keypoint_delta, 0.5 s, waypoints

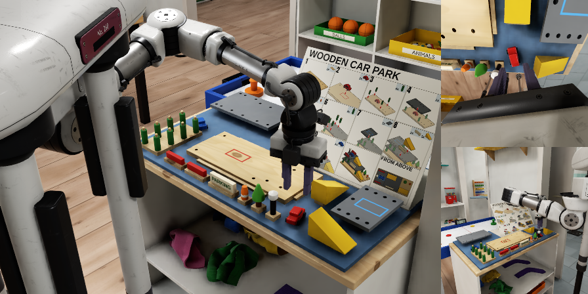R 140 652 977, 0 100 0, 86 0 -51, 36. Base. Camera 757, -2 49 87, 100 4 0

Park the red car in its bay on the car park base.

R500564502499500501499500501
